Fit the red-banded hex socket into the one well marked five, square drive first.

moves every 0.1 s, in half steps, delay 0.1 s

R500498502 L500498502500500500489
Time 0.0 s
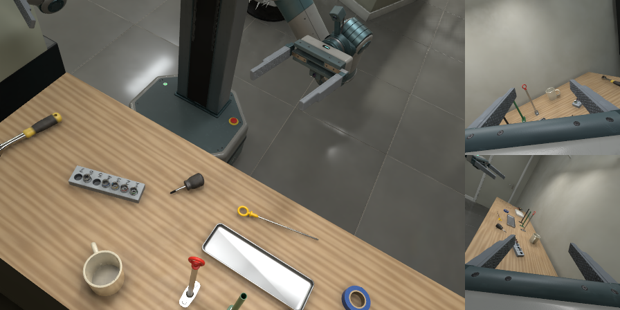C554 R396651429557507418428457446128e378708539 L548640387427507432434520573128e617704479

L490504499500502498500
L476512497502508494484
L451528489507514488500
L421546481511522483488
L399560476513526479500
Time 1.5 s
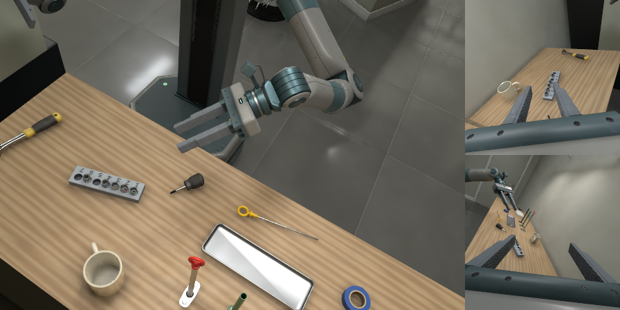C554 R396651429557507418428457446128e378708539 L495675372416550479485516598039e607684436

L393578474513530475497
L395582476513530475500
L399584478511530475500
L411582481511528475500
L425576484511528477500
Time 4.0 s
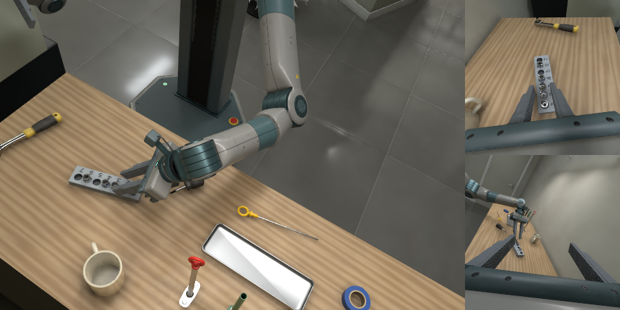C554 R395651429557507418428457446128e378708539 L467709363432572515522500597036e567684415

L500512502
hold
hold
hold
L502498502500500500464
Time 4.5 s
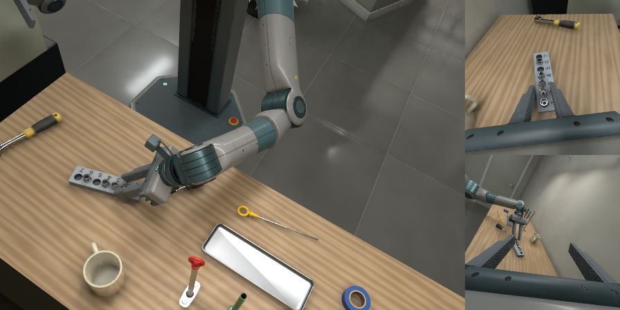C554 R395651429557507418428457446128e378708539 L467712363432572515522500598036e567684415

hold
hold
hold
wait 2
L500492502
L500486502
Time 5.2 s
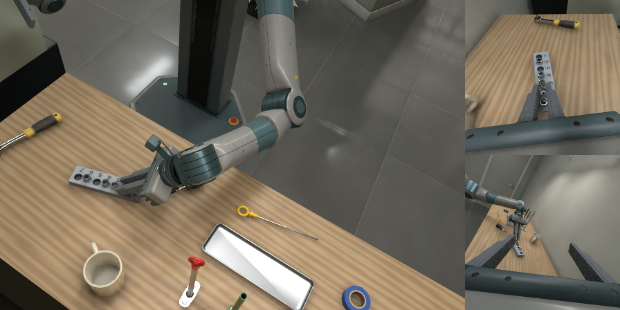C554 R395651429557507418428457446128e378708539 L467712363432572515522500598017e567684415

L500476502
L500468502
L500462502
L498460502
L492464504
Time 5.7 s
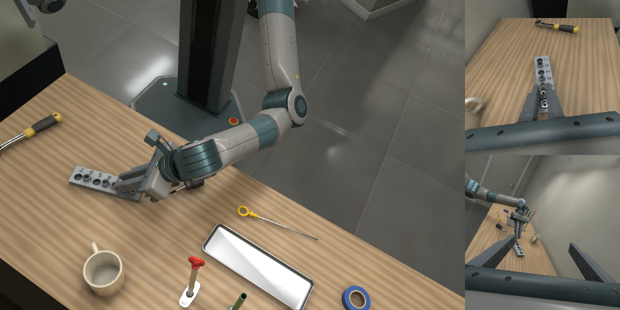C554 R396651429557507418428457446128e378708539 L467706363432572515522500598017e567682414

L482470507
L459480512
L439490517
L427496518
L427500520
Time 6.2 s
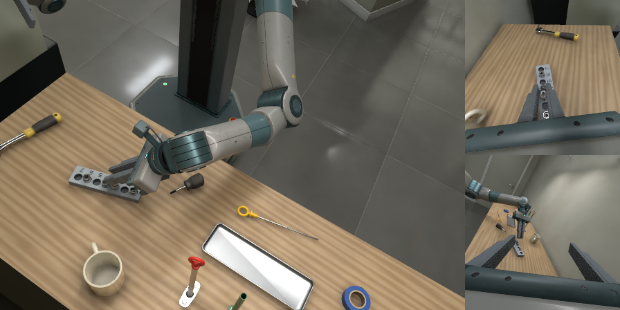C554 R396651429557507418428457446128e378708539 L458703365433572516522500598017e561681412

L441502517
L459502512
L478500507
L490500503
hold
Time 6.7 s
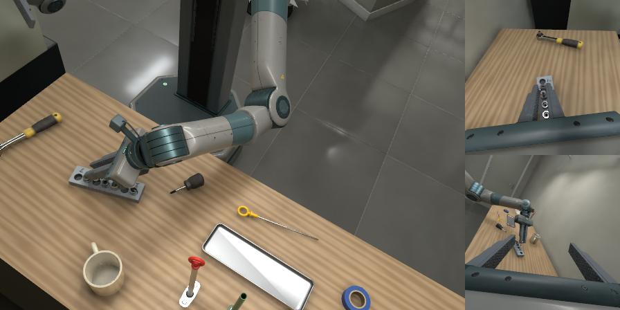C554 R395651429557507418428457446128e378708539 L449703367432572515522500598017e555681412

L500498502
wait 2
L502506502
L502516502
L502522502e491514510
L500524502
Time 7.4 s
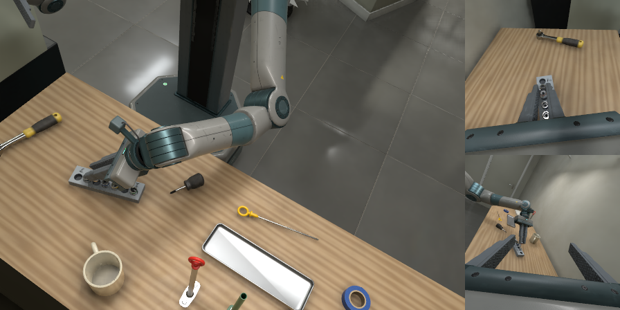C554 R395651429557507418428457446128e378708539 L449706367432572515522500598017e555682412

L500522502
L500522504
L500518502
L500518502
L502514502
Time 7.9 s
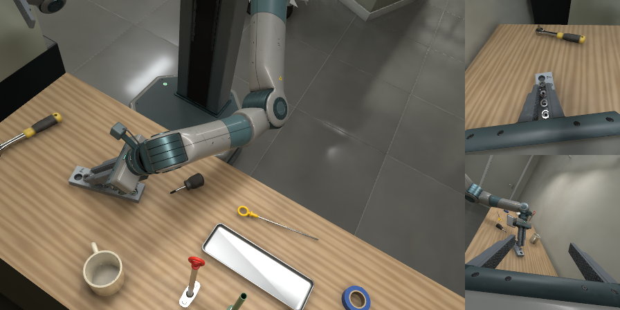C554 R395651429557507418428457446128e378708539 L449710367432572515522500598017e554684414

L502512502
hold
hold
hold
hold
L500500502500500500515
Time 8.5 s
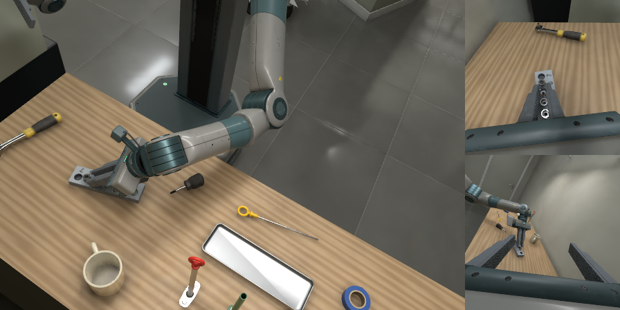C554 R395651429557507418428457446128e378708539 L449712367432572515522500598017e554685414

hold
hold
hold
L502490502500500500504
L502480502
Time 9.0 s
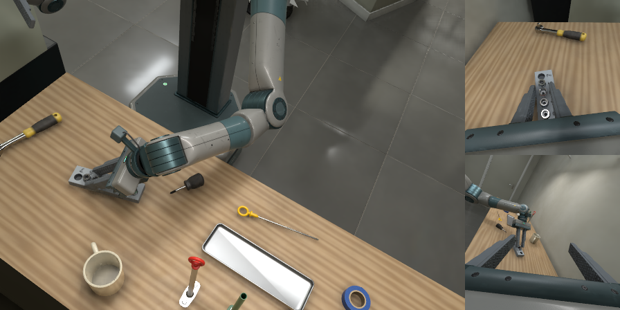C554 R395651429557507418428457446128e378708539 L449712367432572515522500598036e554685414

L504458500498500500514
L510432501
L518408497500500500514
L528392496
L534396494500500500506
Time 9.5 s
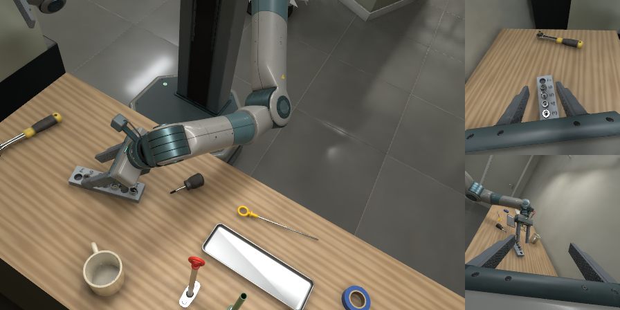C554 R395651429557507418428457446128e378708539 L452699367432572515522500598064e556679411

L536410494
L528436496e507474486
L520464497e500488492
L508482500
hold
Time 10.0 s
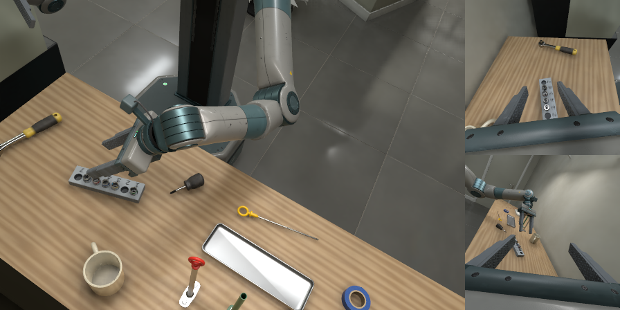C554 R395651429557507418428457446128e378708539 L457686366432572515522500598070e559674408

hold
hold
hold
hold
hold
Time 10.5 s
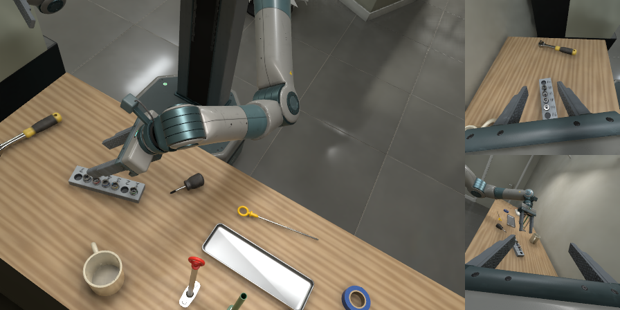C554 R395651429557507418428457446128e377708539 L457686366432572515522500598070e559674408

hold
hold
hold
hold
hold
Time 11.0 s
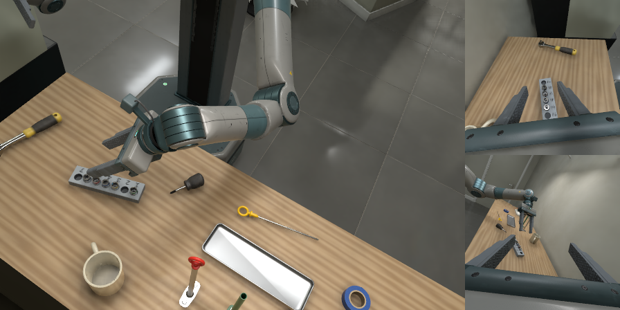C554 R395651429557507418428457446128e378708539 L457686366432572515522500598070e559674408

done
